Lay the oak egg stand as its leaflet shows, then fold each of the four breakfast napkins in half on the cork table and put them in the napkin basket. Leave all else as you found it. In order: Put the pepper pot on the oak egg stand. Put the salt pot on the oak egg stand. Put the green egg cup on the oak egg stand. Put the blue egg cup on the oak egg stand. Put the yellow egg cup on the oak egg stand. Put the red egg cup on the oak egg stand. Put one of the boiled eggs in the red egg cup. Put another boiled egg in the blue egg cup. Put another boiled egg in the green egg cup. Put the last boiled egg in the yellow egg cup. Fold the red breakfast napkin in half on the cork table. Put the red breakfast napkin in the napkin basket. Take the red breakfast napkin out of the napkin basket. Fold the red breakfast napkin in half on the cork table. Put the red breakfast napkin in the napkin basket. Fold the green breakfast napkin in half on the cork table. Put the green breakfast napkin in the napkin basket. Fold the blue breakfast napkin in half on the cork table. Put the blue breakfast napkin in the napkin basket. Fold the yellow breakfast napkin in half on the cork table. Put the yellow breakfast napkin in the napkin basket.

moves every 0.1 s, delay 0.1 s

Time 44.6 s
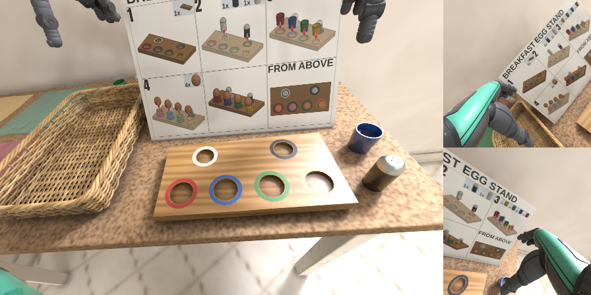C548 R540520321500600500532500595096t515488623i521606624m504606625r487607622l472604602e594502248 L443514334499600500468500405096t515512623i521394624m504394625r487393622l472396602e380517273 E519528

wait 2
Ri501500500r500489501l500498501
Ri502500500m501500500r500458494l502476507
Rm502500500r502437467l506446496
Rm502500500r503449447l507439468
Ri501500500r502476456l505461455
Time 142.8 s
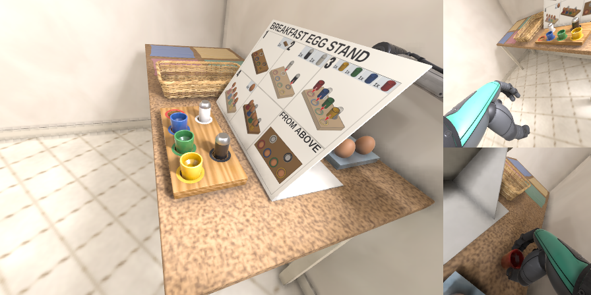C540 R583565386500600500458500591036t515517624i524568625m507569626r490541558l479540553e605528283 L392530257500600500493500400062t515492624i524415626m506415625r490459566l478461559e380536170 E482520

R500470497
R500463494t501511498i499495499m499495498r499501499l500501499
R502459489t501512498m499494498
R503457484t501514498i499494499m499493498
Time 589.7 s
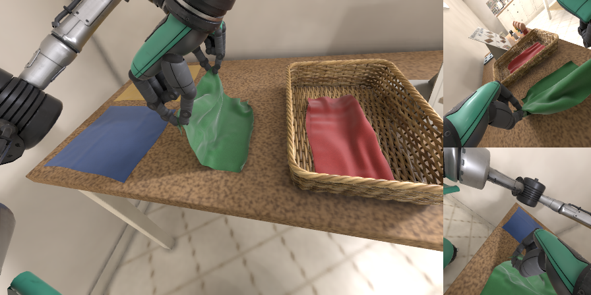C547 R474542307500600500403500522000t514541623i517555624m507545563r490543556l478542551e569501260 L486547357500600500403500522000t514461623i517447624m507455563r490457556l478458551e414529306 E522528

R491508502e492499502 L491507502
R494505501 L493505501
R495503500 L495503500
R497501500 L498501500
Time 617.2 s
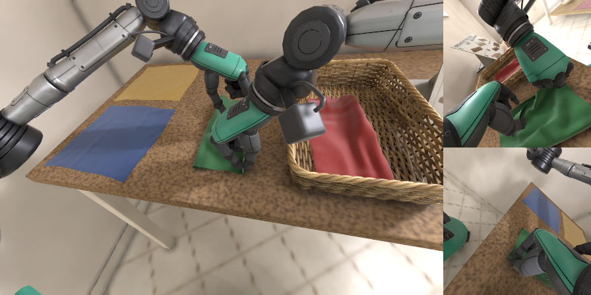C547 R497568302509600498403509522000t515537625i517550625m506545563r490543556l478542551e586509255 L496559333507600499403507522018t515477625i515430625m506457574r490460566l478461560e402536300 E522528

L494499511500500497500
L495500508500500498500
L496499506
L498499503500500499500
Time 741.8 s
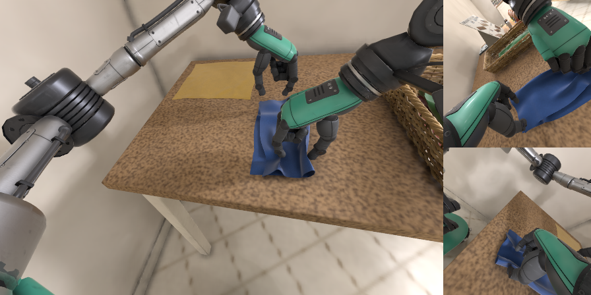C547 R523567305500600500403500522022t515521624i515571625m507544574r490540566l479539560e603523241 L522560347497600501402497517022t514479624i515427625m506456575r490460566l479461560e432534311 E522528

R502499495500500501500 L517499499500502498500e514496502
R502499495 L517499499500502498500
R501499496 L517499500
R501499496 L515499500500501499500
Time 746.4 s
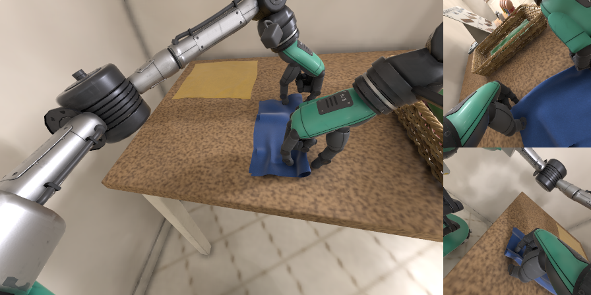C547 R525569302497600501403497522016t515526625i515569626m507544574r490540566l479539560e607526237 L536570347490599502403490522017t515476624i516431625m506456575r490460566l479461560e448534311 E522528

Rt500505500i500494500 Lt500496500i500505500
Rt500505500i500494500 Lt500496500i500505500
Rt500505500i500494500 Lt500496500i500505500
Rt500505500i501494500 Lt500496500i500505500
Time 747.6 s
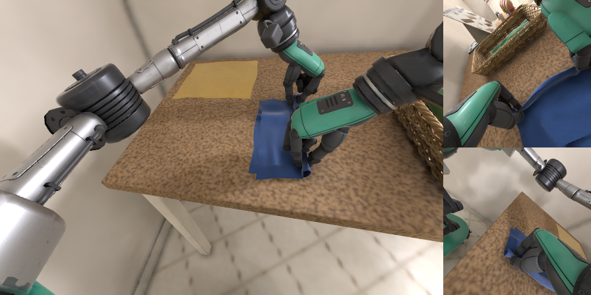C547 R525569302497600501403497522000t515540625i517554626m507544574r490540566l479539560e607526237 L536569347490599502403490522000t515463625i517449625m506456575r490460566l479461560e448534311 E522528

Rt501512496i502486496m500500497r500500497l501500497 Lt500497499i500503499
Rt501512496m500500497 Lt500498499i500504499
Rm500500497r500500497l501501497 Lt501492498i501503499
Rm500500497r500500497 Lt501485497i501507498m500500498r500500499l500500498
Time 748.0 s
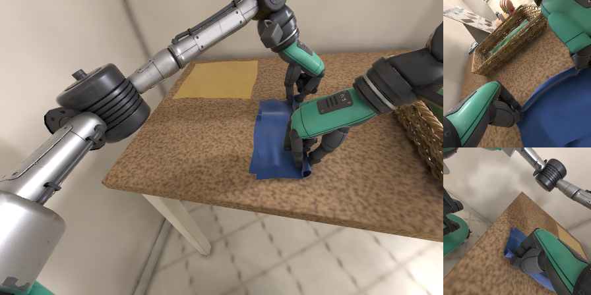C547 R525569302497600501403497522000t515539625i516553626m507544571r490540563l479539557e607526237 L536569347490599502403490522000t515464626i517450625m506456575r490460566l479461560e448534311 E522528

Rm500500497l501501498 Lt501482495i501510496m500500497r500500497
Rm500500497r500500497l500500498 Lm500500497l501500497
Rm500500497l500500498 Li502511496m500500497r500500497
Rm500500497r500501497l500500498 Lm500500497r500500497l501499498
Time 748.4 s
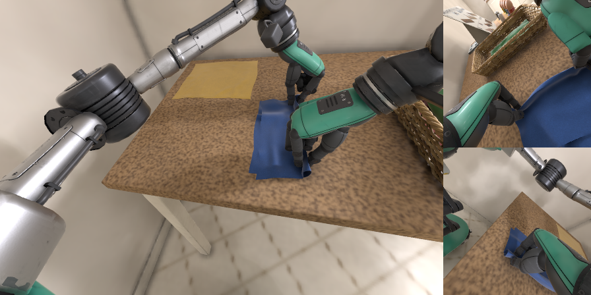C547 R525569302497600501403497522000t515539625i516553626m507544568r490540560l479540554e607526237 L536569347490599502403490522000t514462626i517449626m506456572r491460563l479461557e448534311 E522528

Rm500500497l500501498 Lm500500497l500500498
Rr500501498 Li502512496m500500497r499500497l500500498
Rm500501498 Lm500500497l500500498
Rr499501499l500501499 Lm500500497r500499497l500499498
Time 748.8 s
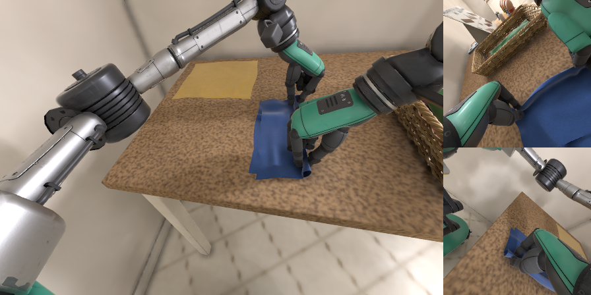C547 R525569302497600501403497522000t515539625i516553626m507544564r490541557l479541552e607526237 L536569347490599502403490522000t514462626i517449626m506456568r490460560l479460555e448534311 E522528

Lm500500497l500499498
Lm500500497r500499498l500499498
Rr500501499 Lm500499498
Lm500499498r499499499l500499499
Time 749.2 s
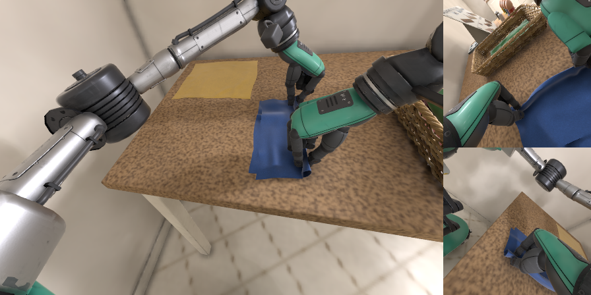C547 R525569302497600501403497522000t515539625i516553626m507545563r490542557l478542551e607526237 L536570347490599502403490522000t514462626i517449625m506456564r490459557l478459552e448534311 E522528

Ll500499499
L500499500r500499499
R500498499 L500498500r500499499
R500497499 L501496500
R501495500 L501494499500500499500
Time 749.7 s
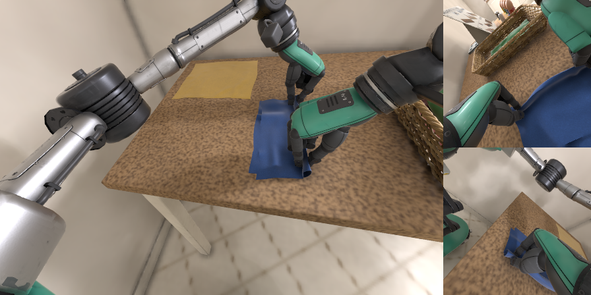C547 R525569302497600501403497522000t515539625i516553626m507545563r490543556l478542551e607525237 L536569347490599502403490522000t514462626i517449625m506455563r490458556l478458551e448534311 E522528

R501493500 L501493499500500498500r500499500
R501491499500500501500 L500492500e498495500
R501490499 L500491500500500499500e499494500
R501490499 L501490499500500498500e499496500
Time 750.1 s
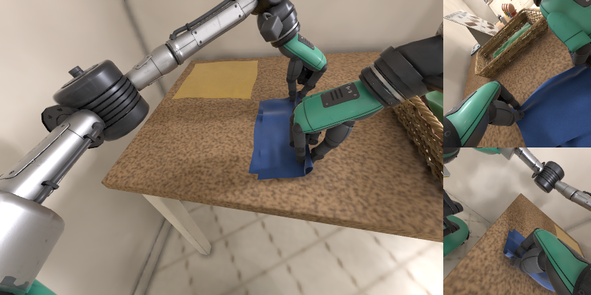C547 R526566301496600501403496522000t515539625i516553626m507545563r490543556l478542551e607525236 L536566347492600502403492522000t514462626i517449625m506455563r490457556l478458551e448533311 E522528

R501491500 L501491499e499497500
R501491500 L501492500500500499500
R501493500500500501500 L501494500499500499500
R501494500 L501494499
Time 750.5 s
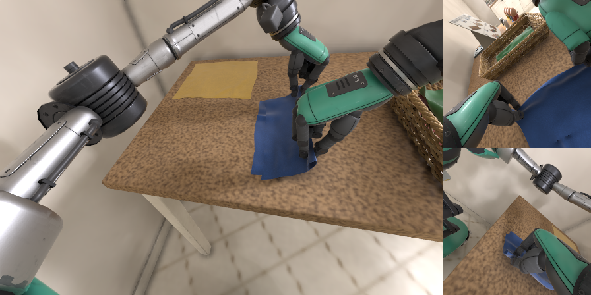C547 R526562301496600501403495522000t515539625i516553626m507545563r490543556l478542551e607524236 L537563347494600502403494522000t514462626i517449625m506455563r490457556l478458551e447532311 E522528

R501496499 L500496499500500499500
L500497500
hold
hold
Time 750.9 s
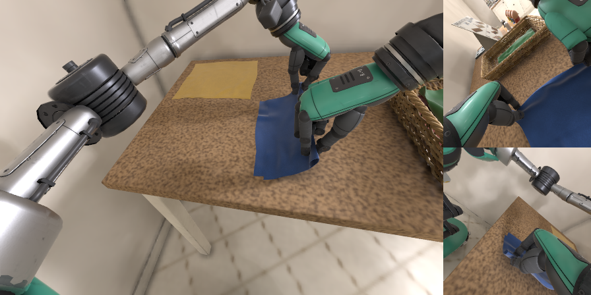C547 R527561301495600501403495522000t515539625i516553626m507545563r490543556l478542551e607523236 L537561347495600501403495522000t514462626i517449625m506455563r490457556l478458551e447531311 E522528

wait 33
R500496500 L500496499
R500491500500500499500e499492500 L500492499500500499500
R500487499 L500487499
R499485499500500498500 L500484500500500498500
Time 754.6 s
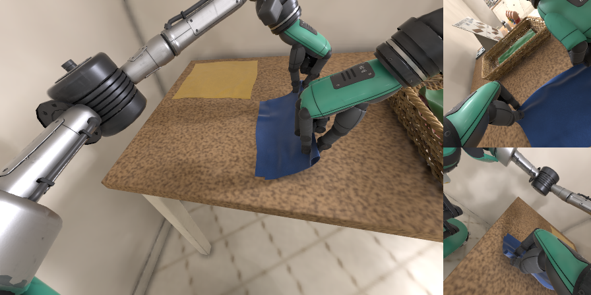C547 R527559301495600501403495522000t515539625i516553626m507545563r490543556l478542551e607522236 L537560346496600501403495522000t514462626i517449625m506455563r490457556l478458551e447531311 E522528

R500482500500500498500 L500482500499500498500
R500480500499500498500 L500481499499500498500
R500482500499500498500 L500481499
R500484500500500498500 L500483500500500499500
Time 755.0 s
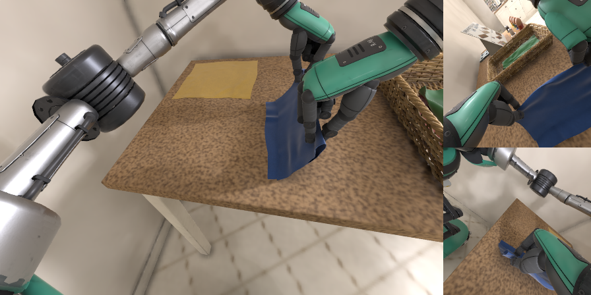C547 R527552301498600500403498522000t515539625i516553626m507545563r490543556l478542551e606518237 L537552346498600500403498522000t514462626i517449625m506455563r490457556l478458551e448528311 E522528

R500488499 L500488500500500499500
R500492499 L500492500500500499500
R500495500 L500495500
hold
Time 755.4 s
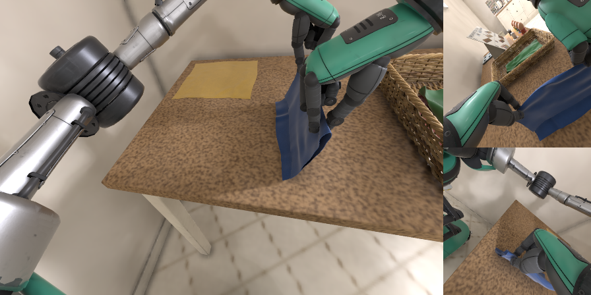C547 R527547301500600500403500522000t515540625i516554626m507545563r490543556l478542551e605516237 L537547346500600500403500522000t514462626i517449625m506455563r490457556l478458551e449526311 E522528

hold
hold
hold
B501495500
B503485500
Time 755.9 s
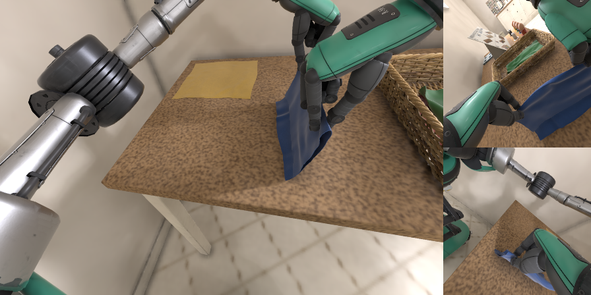C547 R527546301500600500403500522000t515540625i516554626m507545563r490543556l478542551e605516237 L537547346500600500403500522000t514462626i517449625m506455563r490457556l478458551e449526311 E522528

R503500499500500500500 B506472500
B509459500
B511449500
B512444500
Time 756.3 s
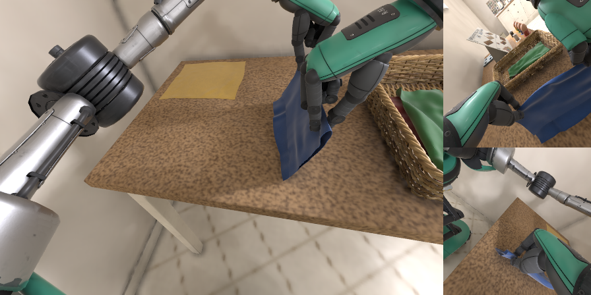C547 R527546301500600500403500522000t515540625i516554626m507545563r490543556l478542551e605516237 L537547346500600500403500522000t514462626i517449625m506455563r490457556l478458551e450526311 E522528

B513441499
B513441500
B512446500
B510454499
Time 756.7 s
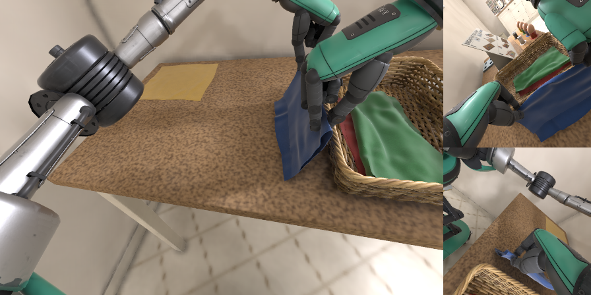C547 R527546301500600500403500522000t515540625i516554626m507545563r490543556l478542551e601516238 L537547346500600500403500522000t514462626i517449625m506455563r490457556l478458551e446526312 E522528

R497499500 B508464499
B505476500
B502489500
hold
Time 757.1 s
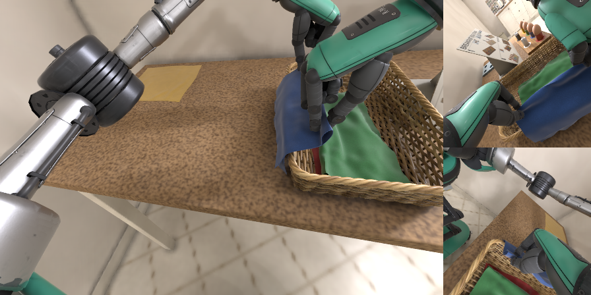C547 R527546301499600500403499522000t515540625i516554626m507545563r490543556l478542551e603516238 L537547346499600500403499523000t514462626i517449625m506455563r490457556l478458551e448526311 E522528

hold
hold
hold
hold
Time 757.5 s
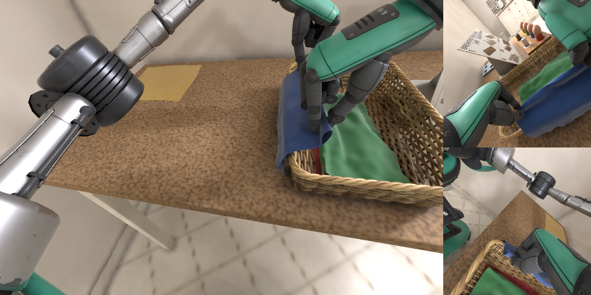C547 R527546301500600500403500522000t515540625i516554626m507545563r490543556l478542551e605516237 L537547346500600500403500522000t514462626i517449625m506455563r490457556l478458551e449526311 E522528

hold
hold
hold
hold
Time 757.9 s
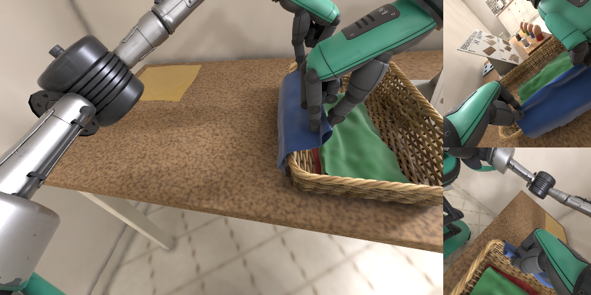C547 R527546301500600500403500522000t515540625i516554626m507545563r490543556l478542551e605516237 L537547346500600500403500522000t514462626i517449625m506455563r490457556l478458551e449526311 E522528

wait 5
R502501499 L503501499
R505503499 L505503499
R509506498 L508506498
R511507498 L511507498500500501500
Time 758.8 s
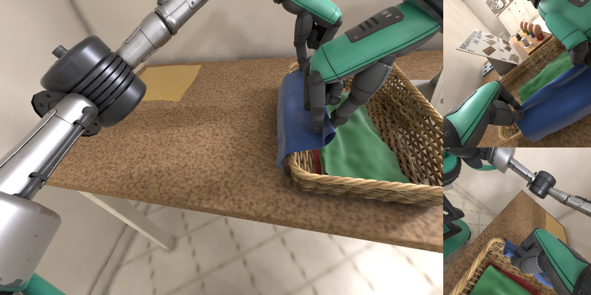C547 R529547301500600500403500522000t515540625i516554626m507545563r490543556l478542551e605517237 L539548346500600500403500522000t514462626i517449625m506455563r490457556l478458551e450526311 E522528

R513508498500500501500 L514508498
R515509498 L515509498
R515510497 L515510497
R515510497 L515510497500500501500
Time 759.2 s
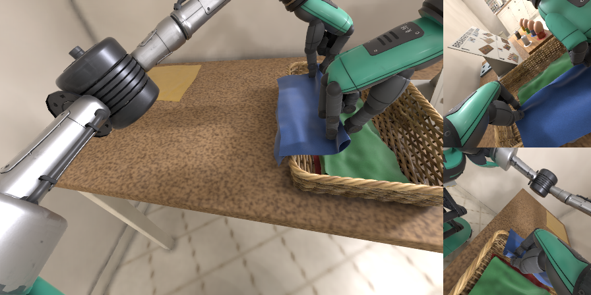C547 R534551300499600500403499522000t515540625i516554626m507545563r490543556l478542551e608520233 L545552345499600500403499522000t514462626i517449625m506455563r490457556l478458551e455527310 E522528

R515510497500500501500 L515511498
R515511497500500502500 L515511498501500501500
R515511498500500502500 L515510498501499501500
R515510498e506504488 L515510497501499502500
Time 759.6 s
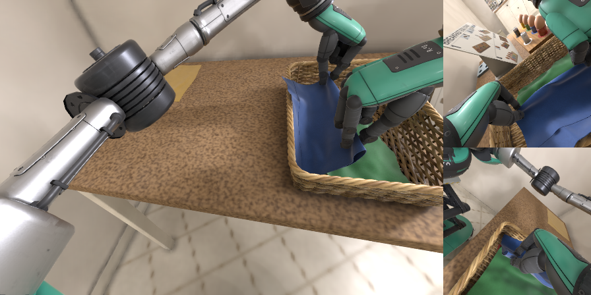C547 R541556299497600500403497522000t515540625i516554626m507545563r490543556l478542551e611523229 L551556344497600500403497522000t514462626i517449625m506455563r490457556l478458551e461528309 E522528

R515510497501500501500e505502488 L515510497501500502500
R516509497501500502500 L516509497501500502500
R516508496500500502500 L517508496
R516507496500500502500 L517507496501500502500
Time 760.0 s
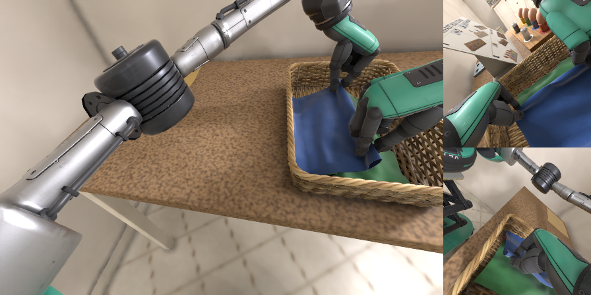C547 R548561298494600501403494522000t515540625i516554626m507545563r490543556l478542551e613526223 L558561343494600501403494522000t514462626i517449625m506455563r490457556l478458551e469528306 E522528

R515505497 L515505497
R513504497500500501500 L513503497
R509503497500500501500 L509503498500500501500e513493492
R506502498 L506502498
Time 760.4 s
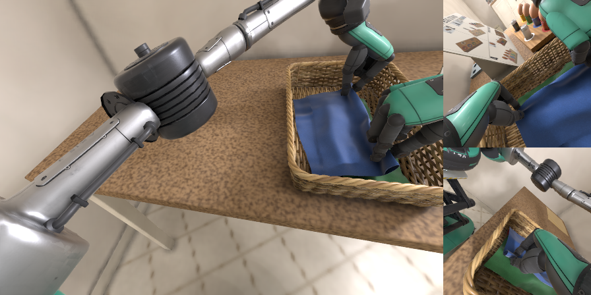C547 R554563297492600502403492522000t515540625i516554626m507545563r490543556l478542551e615528219 L564563342492600501403492522000t514462626i517449625m506455563r490457556l478458551e477527302 E522528

R504501499 L503500499
R501500500
L500499500
hold
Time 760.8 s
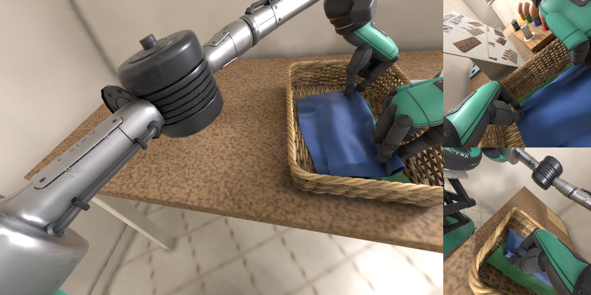C547 R555563296492600502403492522000t515540625i516554626m507545563r490543556l478542551e615528218 L565564341491600502403491522000t514462626i517449625m506455563r490457556l478458551e480525300 E522528

hold
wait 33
R500497500 L500497500
R500494500t501508497i502492497m500500502r500500501l500500501 L500493500t501489497i501506498m500500502r500501501l501501501
R500491499t500498498i500502499m500499506r500499504l500499503 L500490499t501500498i499495500m500501506r500502503l501502504
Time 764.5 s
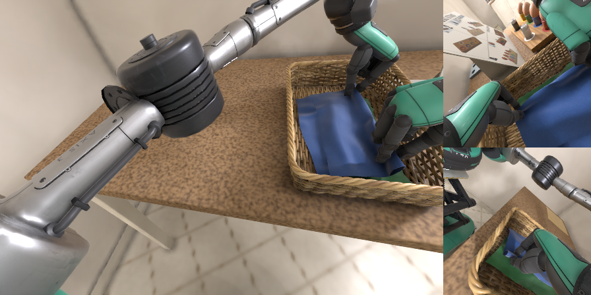C547 R555563296492600502403492522000t515540625i516554626m507545563r490543556l478542551e615528218 L565563341492600502403491522000t514462626i517449625m506455563r490457556l478458551e480525300 E522528

R500489499500500499500t500490499i498514500m500498508r500498508l501498507 L499488499501500501500t501509499i499486500m500501511r500503507l500501505e503489497
R499488500500500498500t500487499i498513499m500500506r500499505l500498504 L496486499t501510499i498481501r500502508l501502507e500488499
R497487501500500498500t500489501m500500502 L493485499500500501500t500510500i498484500l500501505e495491502
R493489502499500495500m500500502r500500502l500500502 L489492500500499502500t500505500i499494499m500500502l501501503
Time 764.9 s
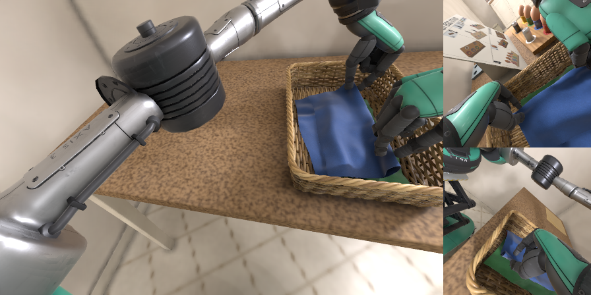C547 R555559297493600502403493522006t515532624i515563626m507543570r490541563l478540556e615527218 L565559341491600502403490522005t515468625i516439626m506456572r490460562l478460556e480522300 E522528

R489493503498500493500t500499500i500501500m500500502 L486498500500498503500r500500502l500500501
R486496504498500491500 L484499500500498502500r500500501
R485499504498500490500m499500502r500500502l501500501 L483501499500499502500i500501500
R485502504498500490500l501500501e490487519 L483502499500499502500
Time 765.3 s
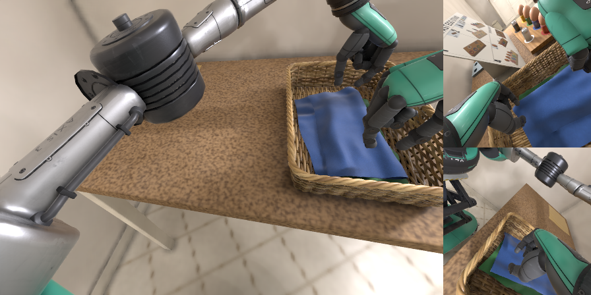C547 R551556297503600499403503522013t515527624i515567625m507544573r490541564l478540558e613523224 L559557341487599502403487520013t515473625i515433625m506456574r490460566l479461559e473521303 E522528

R486504504498500490500i500499500r500499501 L484503499500498502500
R488506504498500492500m500500501 L484505500500498502500
R490509503499500495500 L486507500500499503500
R493512501 L490510500500499502500
